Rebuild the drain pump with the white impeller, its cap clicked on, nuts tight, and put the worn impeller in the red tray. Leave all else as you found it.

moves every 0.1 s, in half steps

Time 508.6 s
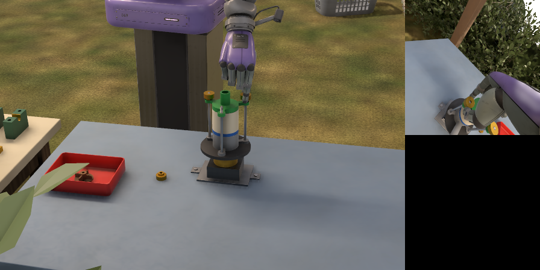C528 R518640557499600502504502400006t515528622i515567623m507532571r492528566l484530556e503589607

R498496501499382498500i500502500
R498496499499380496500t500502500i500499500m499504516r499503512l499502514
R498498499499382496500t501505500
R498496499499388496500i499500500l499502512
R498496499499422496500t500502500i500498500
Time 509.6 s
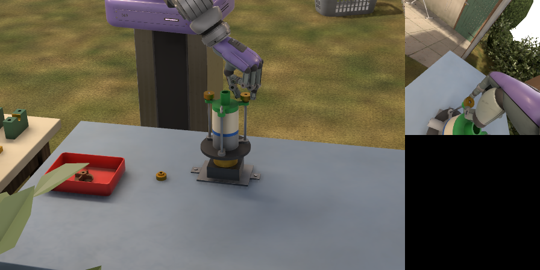C528 R518639557500600500593500463003t515531622i517565623m507534583r491531575l483531566e485589588

R499498504500558500500m500498496r500499496l502500496
R499498504500594500500m500499496r500499496l501499496
R499498504499614502500t505519493i503482495m500499496r500499496l500499496
R499498504499620502500t505521492i503479494m500499496r500499496
R499498502498618501500m500499496r500499496l500500498
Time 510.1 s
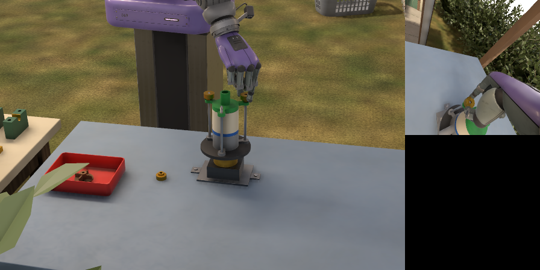C528 R518639557500600502541502409002t514532621i515565623m507532576r492529570l483530560e494589604

R499498502498620501500t505520492m500499496r500499496l500501498
R499498502498620501500m500500497r500500496
R500498500498620501500
R498498499499620502500t505521492m500501498r500500497l501501499
R498498499499612502500t504516494i502484496
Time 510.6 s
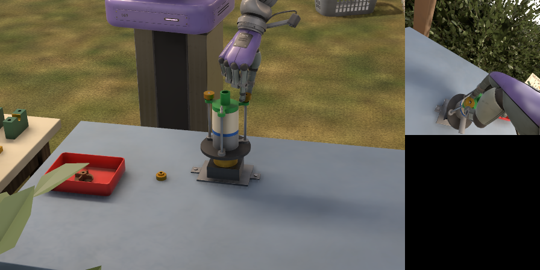C528 R518639558502600501442501419002t514531622i515564622m507532572r492528566l483531557e517589604

R498498499499568504500t501506498i500495499m500499500r500500499l500500501
R498498499499512502500t500500499i500501500m500499501r500500501l500499501
R498498501502452501500t501500500
R498498501502408501500t501500500i500501500
R498498501500388500500i500501500
